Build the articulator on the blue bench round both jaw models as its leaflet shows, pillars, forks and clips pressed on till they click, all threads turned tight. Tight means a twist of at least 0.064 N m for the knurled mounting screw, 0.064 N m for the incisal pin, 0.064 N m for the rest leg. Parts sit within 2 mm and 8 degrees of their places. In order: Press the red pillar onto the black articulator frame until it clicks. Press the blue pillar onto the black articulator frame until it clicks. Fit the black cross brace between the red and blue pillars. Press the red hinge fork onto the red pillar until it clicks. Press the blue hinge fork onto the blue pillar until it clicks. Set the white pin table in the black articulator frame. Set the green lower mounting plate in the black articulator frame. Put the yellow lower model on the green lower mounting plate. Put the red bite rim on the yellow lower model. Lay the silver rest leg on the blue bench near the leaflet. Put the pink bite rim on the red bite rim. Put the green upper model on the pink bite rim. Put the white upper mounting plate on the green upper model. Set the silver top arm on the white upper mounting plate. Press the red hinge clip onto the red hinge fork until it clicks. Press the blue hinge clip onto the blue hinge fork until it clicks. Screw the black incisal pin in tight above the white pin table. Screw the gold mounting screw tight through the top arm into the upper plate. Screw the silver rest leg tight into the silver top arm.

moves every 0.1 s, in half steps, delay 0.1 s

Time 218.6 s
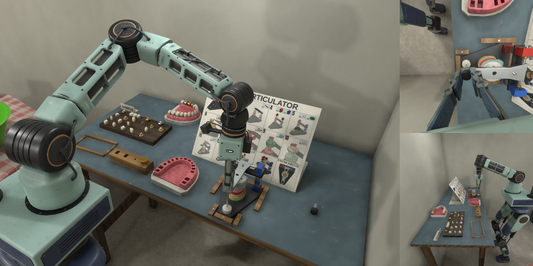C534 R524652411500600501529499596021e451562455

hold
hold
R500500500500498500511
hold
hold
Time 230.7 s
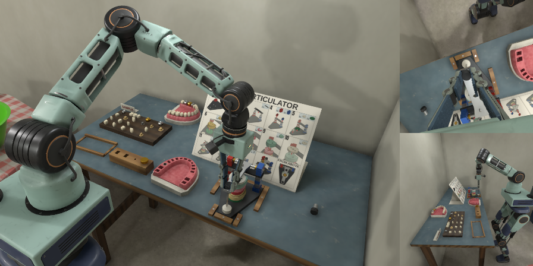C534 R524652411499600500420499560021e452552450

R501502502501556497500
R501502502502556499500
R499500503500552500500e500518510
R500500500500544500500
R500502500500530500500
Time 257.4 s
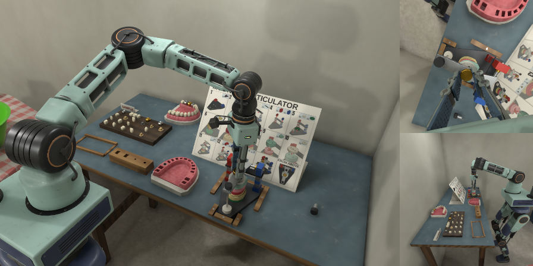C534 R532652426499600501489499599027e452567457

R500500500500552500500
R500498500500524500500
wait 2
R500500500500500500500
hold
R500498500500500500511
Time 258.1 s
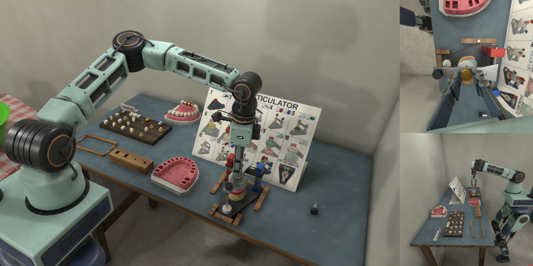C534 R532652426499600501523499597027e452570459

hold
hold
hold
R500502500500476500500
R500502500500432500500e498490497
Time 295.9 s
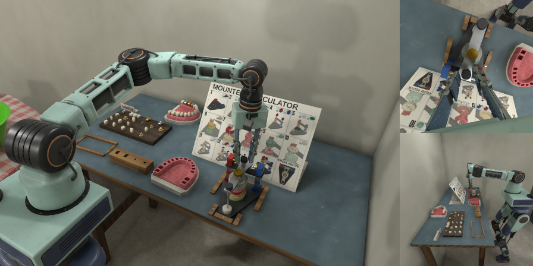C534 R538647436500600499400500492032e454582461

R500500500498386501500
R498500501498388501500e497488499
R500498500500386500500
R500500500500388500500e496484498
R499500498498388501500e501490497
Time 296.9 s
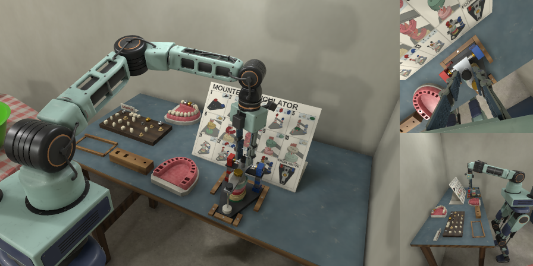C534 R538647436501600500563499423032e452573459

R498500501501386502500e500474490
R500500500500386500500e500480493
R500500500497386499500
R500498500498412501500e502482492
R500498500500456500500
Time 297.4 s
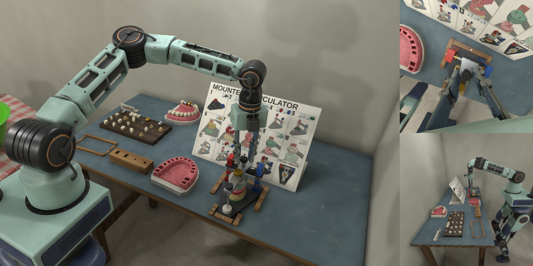C534 R538647436501600501596499527032e453566457

hold
hold
hold
R500500500500502500482
hold
hold
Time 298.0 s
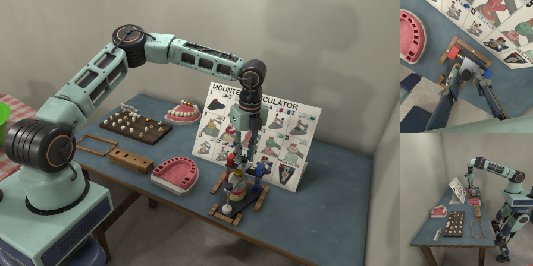C534 R538647436501600501593499537029e453565456

hold
hold
R500500500500500500492
R500500500500526500500
R500500500500572500500e500518507
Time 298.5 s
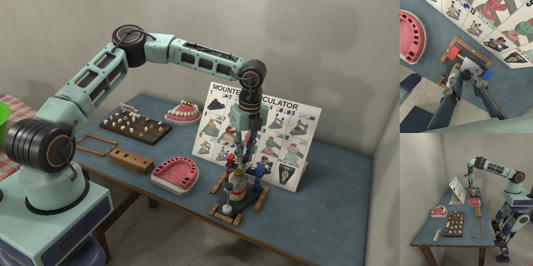C534 R538647436501600501593499537020e453565456

R500500500500606500500
R500500500500616500500e498528511
R500500500500616500500
R500500500500618500500e500528510
R500500500502616499500
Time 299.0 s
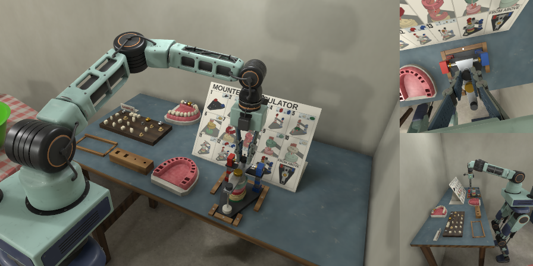C534 R538647436501600500585499448020e453571458

R499502498499614498500e500524507
R499502498499616498500
R500502500499618498500e502524506
R500502500500618500500e503526505
R500502500500618500500
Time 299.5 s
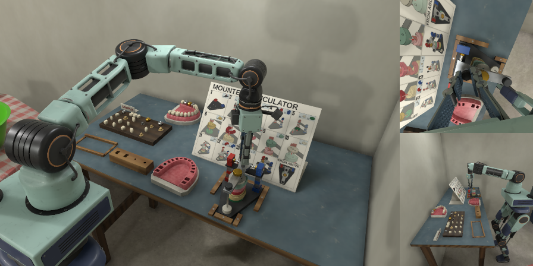C534 R538647436500600499492499400020e453577460

R498500501499616498500e502518503
R498500501499614498500
R500500500499616498500e504518502
R500500500502618499500
R500500500501616497500e499514503
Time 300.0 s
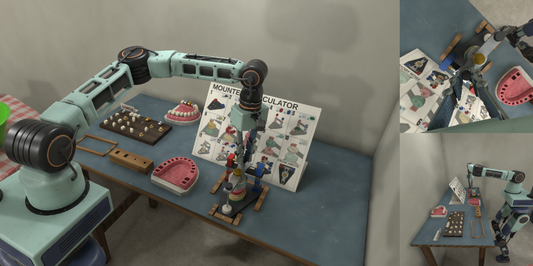C534 R538647436499600499412499453020e454582461

R500500500499616498500
R501500502499604498500e501512502
R500500500501582497500
R500500500501564497500e501512502
R503500501499558498500
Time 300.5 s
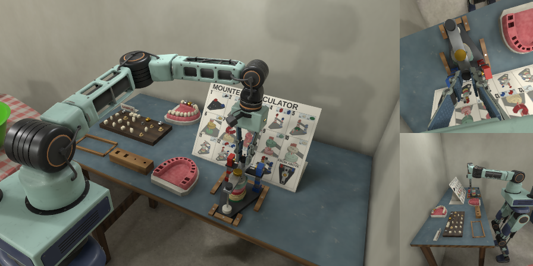C534 R537647436499600500418499557020e454584461

R503502501500556500500
R502500499501548497500
R501500502501534497500
R500500500500518500500
hold
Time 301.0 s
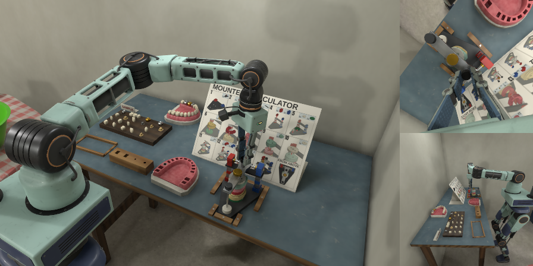C534 R538647436500600501451499587021e454585461

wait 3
R499500498
hold
hold
R499500498500500500500e503510501
R499500498500498500500e503510501
Re500502500
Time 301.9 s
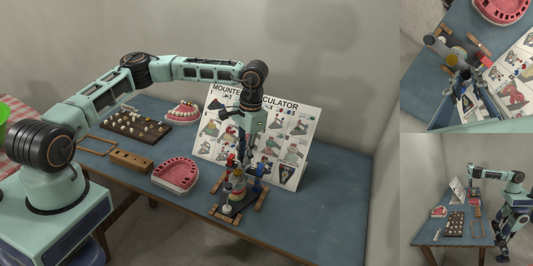C534 R538647436499600501453499588021e455586461

hold
hold
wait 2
R499500498498498501513
hold
R499500498500500500500
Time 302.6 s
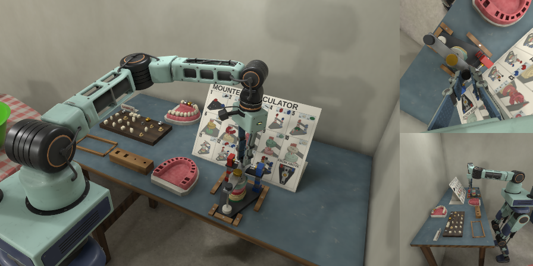C534 R538647436499600501452499588021e455586461

hold
R501498502
hold
hold
hold
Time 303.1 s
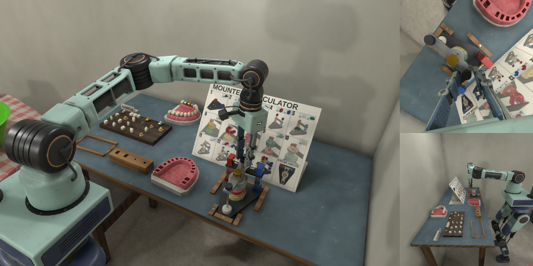C534 R537647435499600500452499588034e455586461

R500478500
R497456499
R487454495
R470464492500500500540
R445464484500500500540e455460512
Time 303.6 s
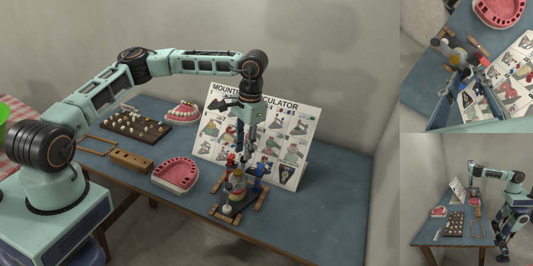C534 R535639435499600501452499588034e454581461

R425460479500500500540e440452515
R418462476498500501540e435464515
R421466477498500501500e441478514
R434472482
R454480486
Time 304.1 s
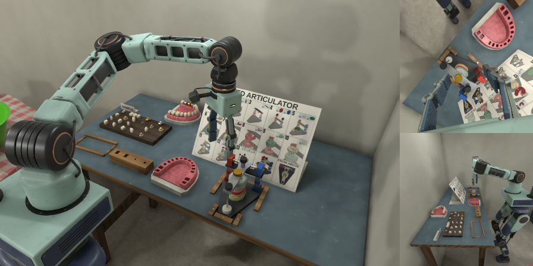C534 R516629429500600501452499588080e438572465

R477492491
R494498499
hold
R500500500
hold
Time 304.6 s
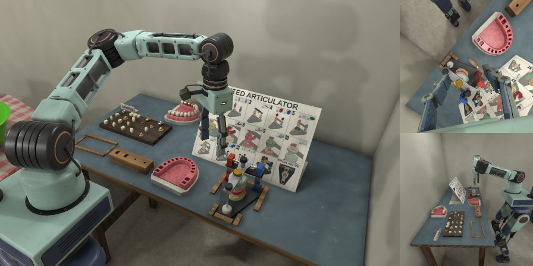C534 R511627428500600500452500588080e433570465

hold
hold
hold
hold
hold
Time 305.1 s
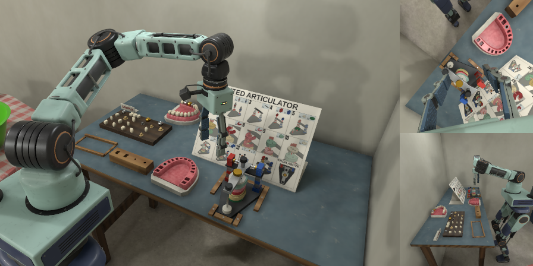C534 R511627428499600500452499588080e433570465

hold
hold
hold
hold
hold
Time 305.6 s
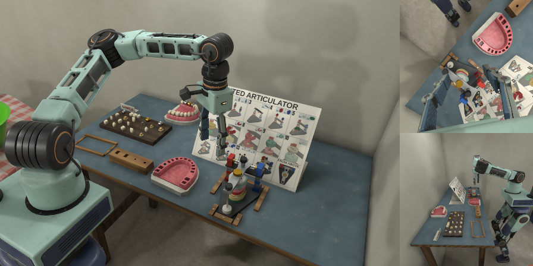C534 R511627428499600500452499588080e433570465

done
